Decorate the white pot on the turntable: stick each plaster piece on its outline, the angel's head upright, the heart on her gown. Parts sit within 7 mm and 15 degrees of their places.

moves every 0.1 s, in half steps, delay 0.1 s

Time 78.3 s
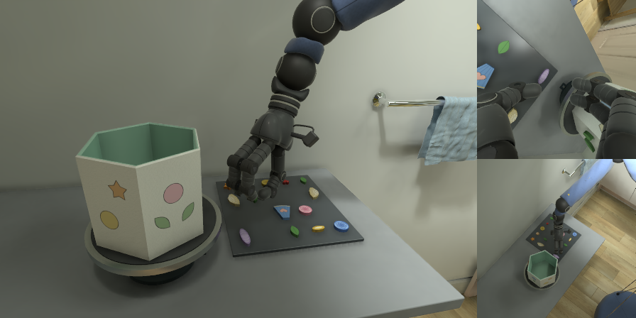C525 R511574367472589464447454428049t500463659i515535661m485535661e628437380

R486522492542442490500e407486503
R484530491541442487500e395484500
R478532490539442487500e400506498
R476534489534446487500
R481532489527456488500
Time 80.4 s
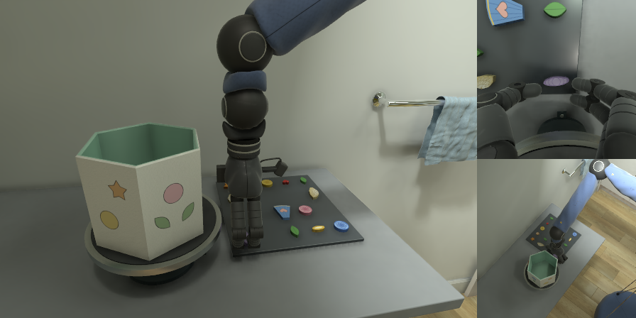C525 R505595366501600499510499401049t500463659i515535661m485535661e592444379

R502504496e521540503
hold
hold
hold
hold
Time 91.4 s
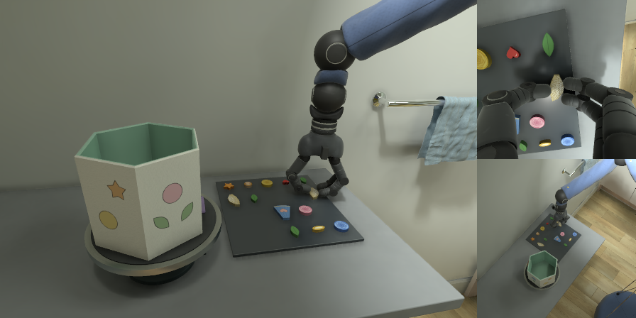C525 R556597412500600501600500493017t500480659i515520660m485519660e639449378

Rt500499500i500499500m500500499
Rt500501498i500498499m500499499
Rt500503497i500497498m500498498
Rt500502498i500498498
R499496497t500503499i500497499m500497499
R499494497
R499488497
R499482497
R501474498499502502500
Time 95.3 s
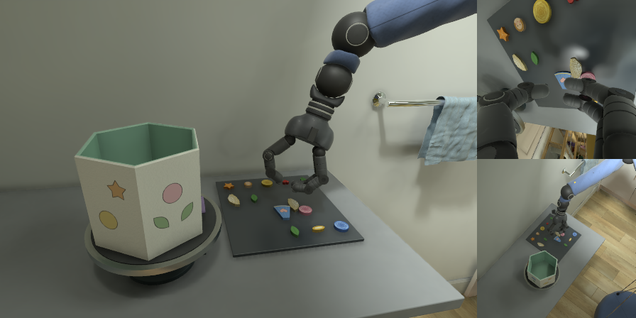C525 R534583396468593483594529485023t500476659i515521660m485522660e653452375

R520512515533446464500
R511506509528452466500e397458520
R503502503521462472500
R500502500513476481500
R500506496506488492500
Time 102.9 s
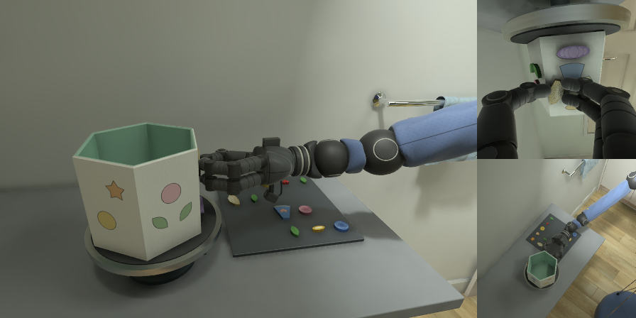C525 R486557365402500480519485403017t500479659i515517659m485521661e667505355

R507496499
R523496502500498496500
R538500504497494481500i500501500m500499500
R549504504498486460500
R563514502501482444500t500501500e524392535
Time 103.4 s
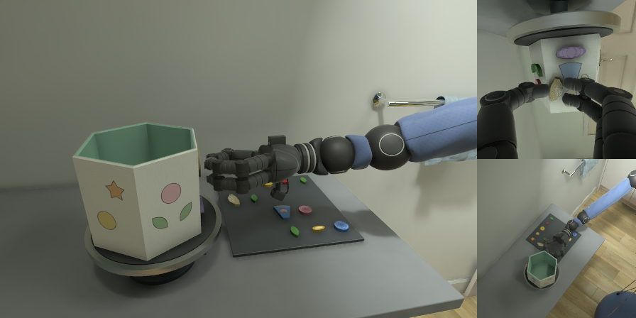C525 R490557366402505479520484403020t500478659i515520660m485521660e671501355

R583528504504482436500e520388533
R599542504509482434500e514396528
R609550507514484434500e505410524
R608552508518486436500e491422525
R609554511519486436500
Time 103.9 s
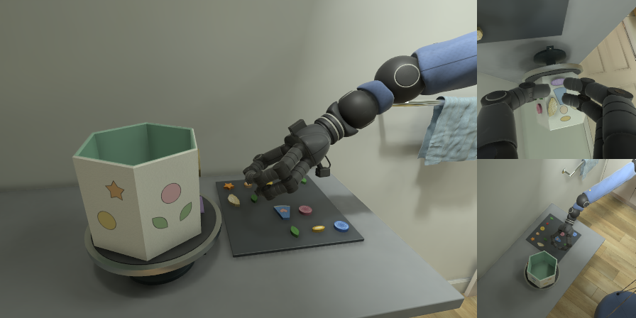C525 R512567367421553468522477405019t500478659i515520660m485520660e677476362

R605554514524486436500
R603552515529488434500
R592546514532488433500
R574536515536488433500e406464544
R550524511536490439500e386472546
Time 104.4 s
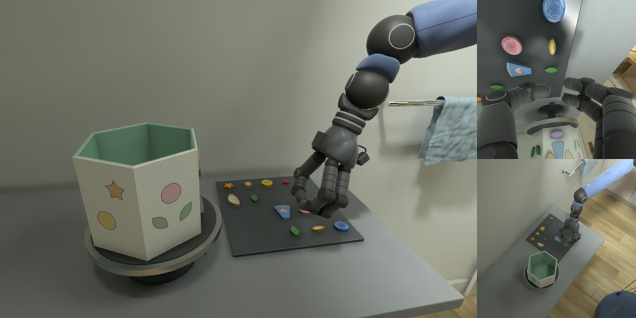C525 R540583372464591479521486403019t500479659i515520660m485520660e670463368

R524510504531492450500e384478540
R509504500522494464500
R501504498513496481500
R500508496
hold
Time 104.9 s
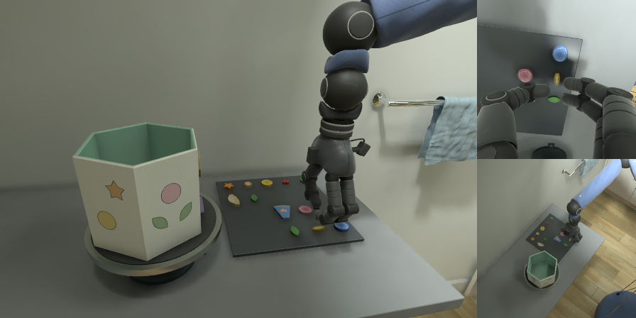C525 R548587374499600499524500403019t500479659i515520660m485520660e649459376

R499500497
hold
hold
hold
hold
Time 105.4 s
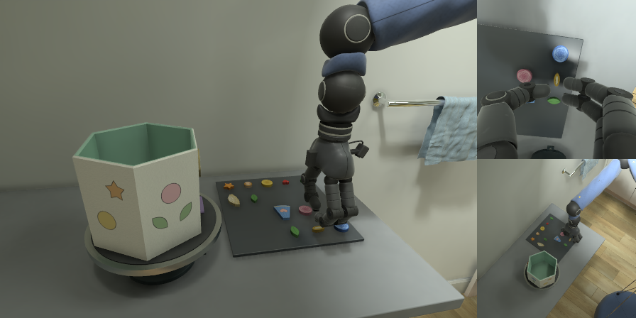C525 R548588374500600500524500403019t500479659i515520660m485520660e647459376

R499512497t500501499m500499500
R502528496t500503498i500498499m500498499
R502536496t500501500i500499500m500499500
R499532497502502501500t500502499i500498499m500498499
R499524497t500503499i500497499m500497499
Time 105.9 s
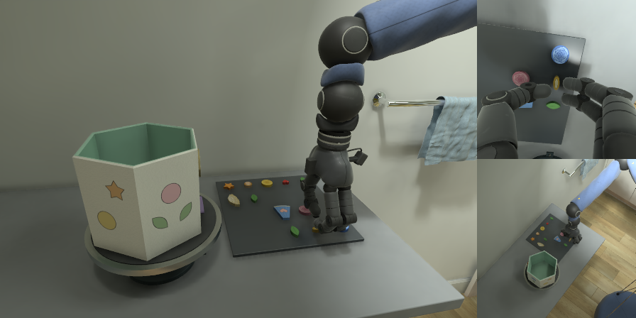C525 R549593374500600500524500403016t500480658i515519660m485519660e646462376

R500514496t500501500i500498500m500498500
R499504497i500499500
Rt500498501i500501501m500501501
Rt500500501i500500501m500500501
hold
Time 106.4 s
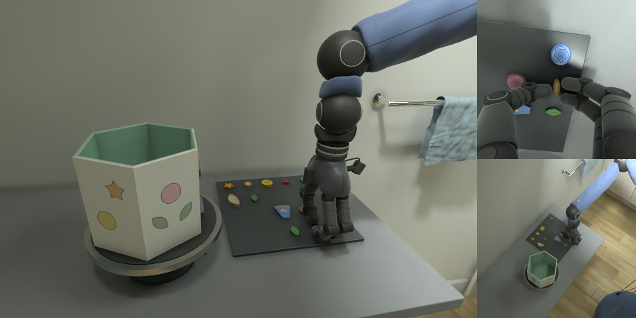C525 R548597374500600500523500403013t500482659i515517660m485517660e646464375

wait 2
Rt500504500i500496500m500495500
Rt500505500i500495500
Ri500495500m500494500
Rt500504500i500495500m500494500
Rt500499500i500498500m500494500
Rt500500499i500499499m500499499
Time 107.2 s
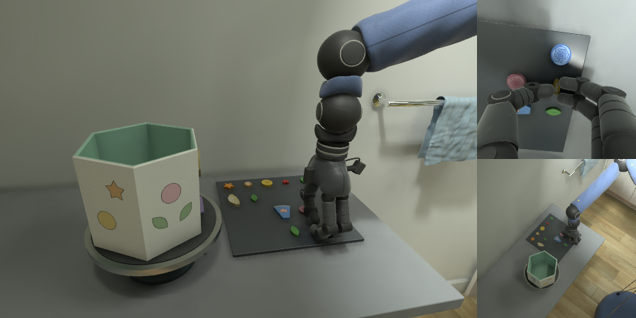C525 R548597374500600500523500403004t500486659i515513661m485512661e646464375

Rt500503497i500498498m500498497
Rt500505497i500497498m500497497
hold
Rt500504498
R500494496
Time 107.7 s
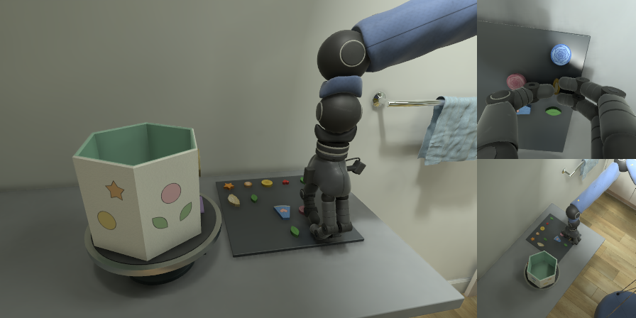C525 R548597374500600500523500403004t500485659i515513660m485511660e646464375

R499490497
R501484498
R501476498500498500500
R499468497497496503500t500505497i500496498m500496498
R495472496489486515500e546488490
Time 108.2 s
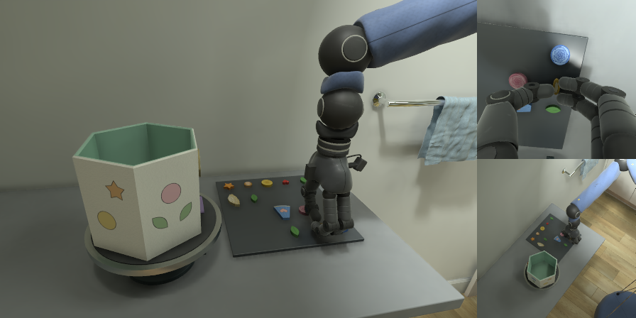C525 R549595374500600500524500403004t500485659i515513660m485511660e647463375

R490480493483474529500e580496478
R481476489481464544500e599500469
R465464485484460552500
R450450480488460556500
R438440477494462558500
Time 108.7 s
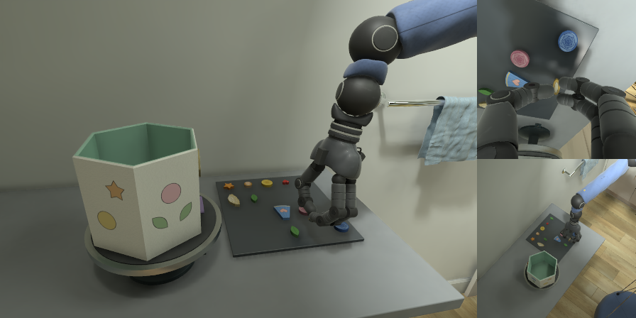C525 R544588372474595485547498412004t500485659i515513660m485511660e664461371

R431434474499464561500
R424428473505466563500
R422426474511470564500
R423424477516474564500e533520480
R425424478522476564500
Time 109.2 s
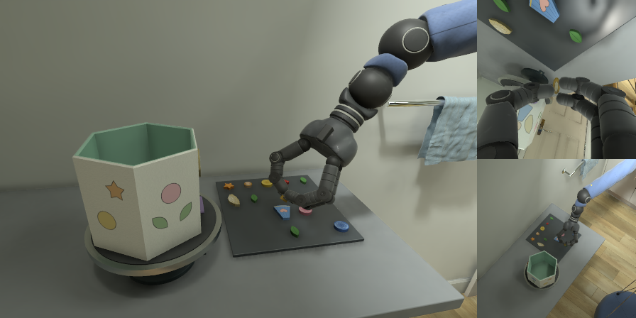C525 R524570366437572472566530431004t500485659i515513660m485511660e677465364

R428426479526480564500
R435434480530484561500
R440440482534488561500
R447448485539492561500
R457458488540496559500e496550489
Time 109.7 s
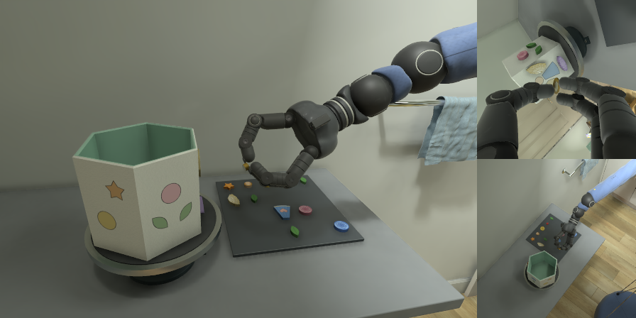C525 R506552361412539472548576456004t500485659i515513660m485511660e680472361

R467468490541498555500
R477478492541502551500
R485488494534504541500
R492496494527504532500
R491498496516504518500
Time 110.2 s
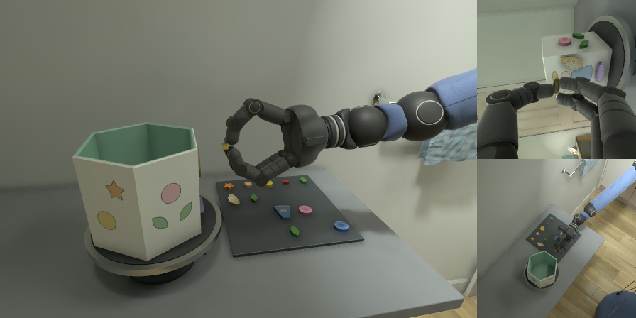C525 R498544360403506478509599488004t500485659i515513660m485511660e678484359

R489500495
R491496496
R495498496
hold
hold
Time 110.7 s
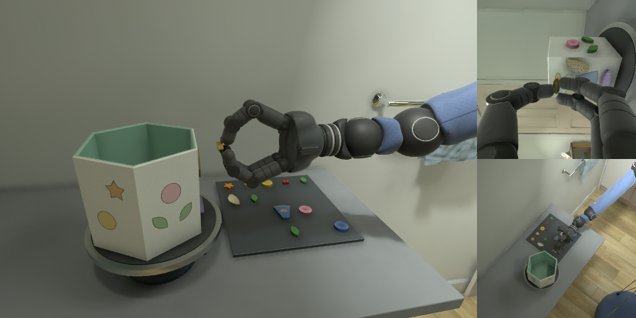C525 R496544359402500480501600495004t500485659i515513660m485511660e677488358

hold
R484498493
R468498488
R460500487
R465500489
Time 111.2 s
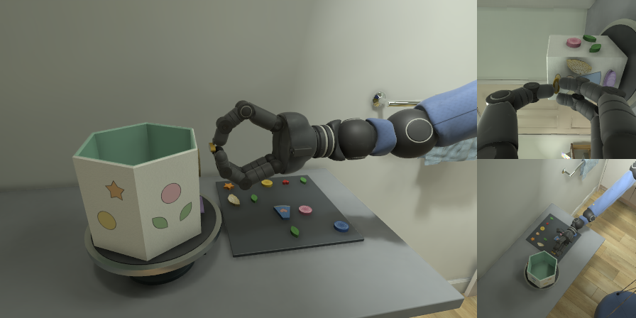C525 R492544358402500480501600495004t500485659i515513660m485511660e674489359

R475498491
R485496494
R491496496
R491498496
hold
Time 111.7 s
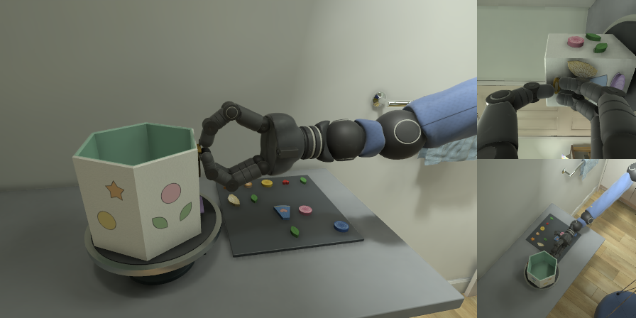C525 R487544357402500480501600495004t500485659i515513660m485511660e670491360

R495498496
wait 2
Rt500503499i500497499m500499500
Rt500500499i500499500m500499500
Rt500498500i500502500m500502500
Rt500497500i500503500m500503500
Rt500496500i500505500m500506500
Rt500494500i500507500m500509500
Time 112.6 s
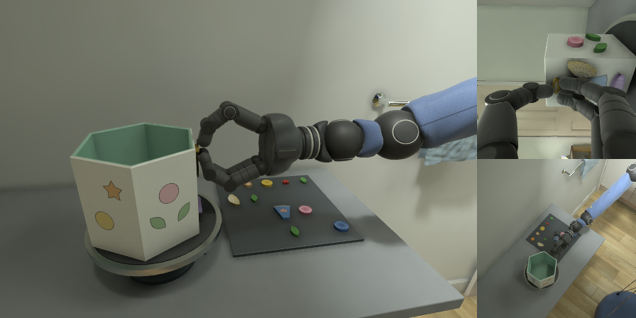C525 R487544357402500480501600495007t500483659i515514660m485512660e669492361

hold
hold
hold
hold
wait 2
R509498500e504492500
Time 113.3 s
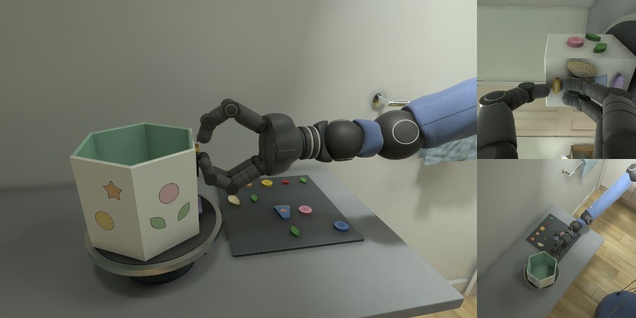C525 R487544357402500480501600495020t500478659i515521660m485521660e669491361

R527500508
R537512530503500493500
R540528557511500481500
R534538576519498467500e516452509
R527540578527496453500e508452512
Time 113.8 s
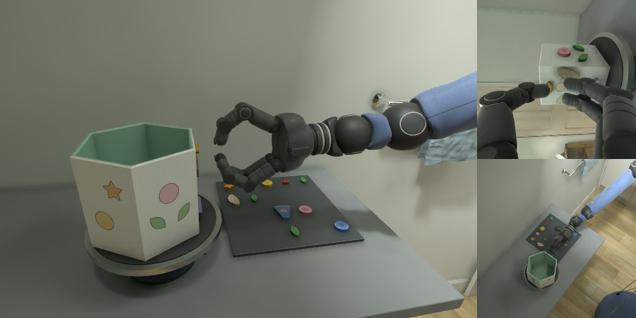C525 R495549366402510480510600500021t500478659i515521660m485521660e673486360

R522536573531494444500e495458515
R522534569533492440500e475448526
R520534568531490439500e447434540
R517536571531488439500e421424550
R517538571530486437500e398428553
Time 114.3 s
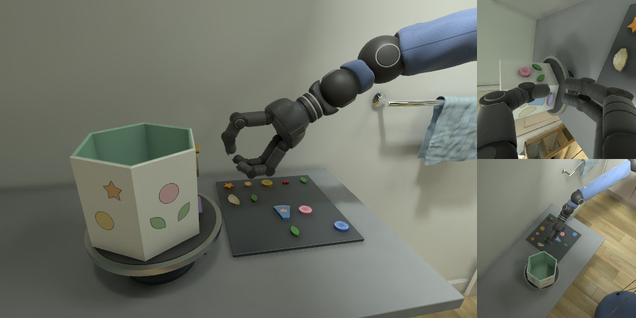C525 R501561386420558483553581526021t500478659i515521660m485521660e670474366

R516542573529484434500e374432552
R514542572527482433500e352434548
R513540569524482436500e334436545
R511540564523482438500
R513540565519484443500
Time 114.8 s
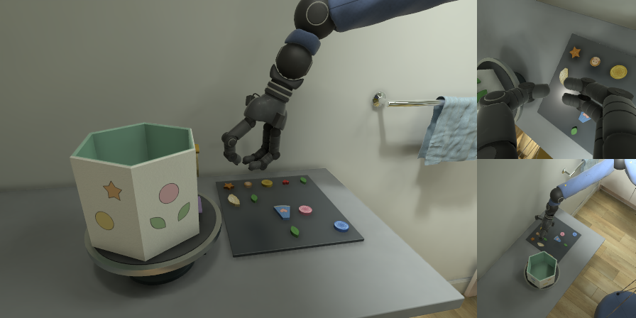C525 R507574405464593492579535551021t500478659i515521660m485521660e639457378

R511540564517484446500
R513542560512488457500
R510542552508492473500
R511536535505496485500
R504524515
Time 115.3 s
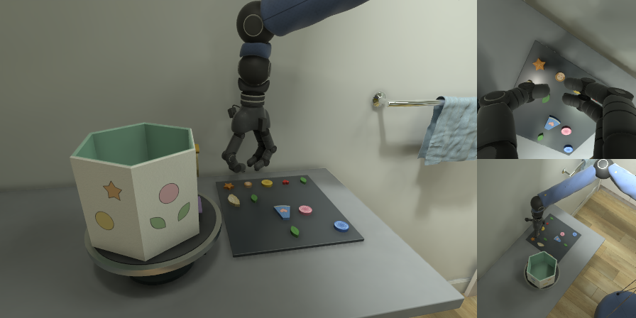C525 R511586421498600499579502561021t500478659i515521660m485521660e604452380

R500512500
hold
hold
hold
R498498499
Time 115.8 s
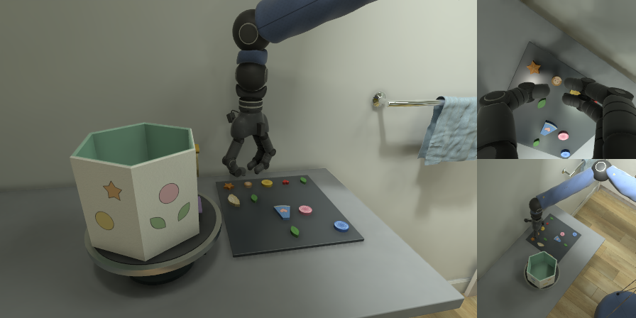C525 R511588422500600500579500562021t500478659i515521660m485521660e600453380

hold
hold
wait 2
R502494496
hold
hold
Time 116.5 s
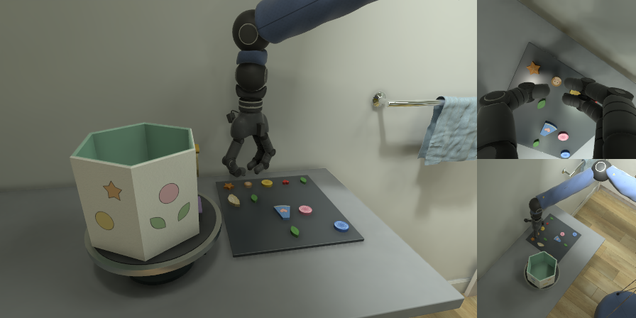C525 R511588422500600500579500562021t500478659i515521660m485521660e600453380

hold
R500512496
R501526494
R501536494
R500532496
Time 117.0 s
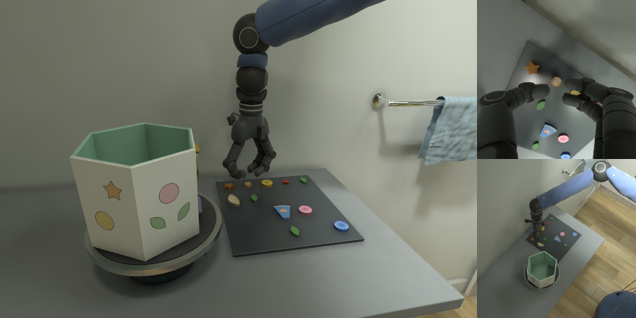C525 R512591422500600500579500562021t500478659i515521660m485521660e599455379

R501526494
R500514496
R499504497
hold
hold
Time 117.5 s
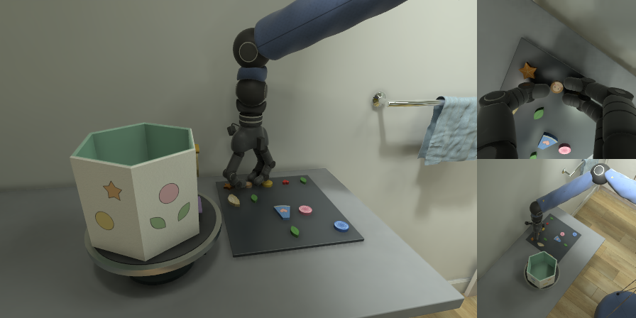C525 R512597422500600500579500562021t500478659i515521660m485521660e598459379

Rt500506500i500495500m500495500
Rt500507500
Ri500495500m500495500
Rt500499500i500494500m500495500
Ri500499499m500495499
Rm500495500
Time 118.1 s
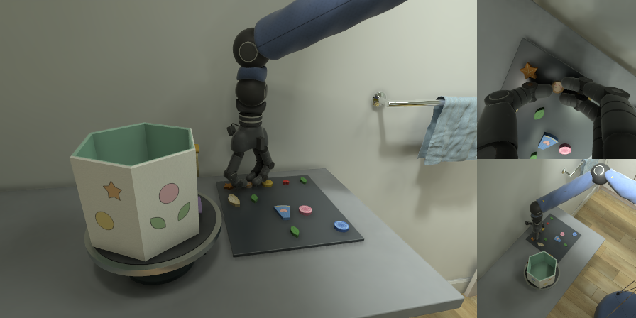C525 R511597422500600500579500562011t500482659i515517661m485515660e598459379

Rm500495500
Rm500495500
Rt500502499i500499499m500499499
Rt500504498i500497499m500499498
Rt500505498i500496499m500499498
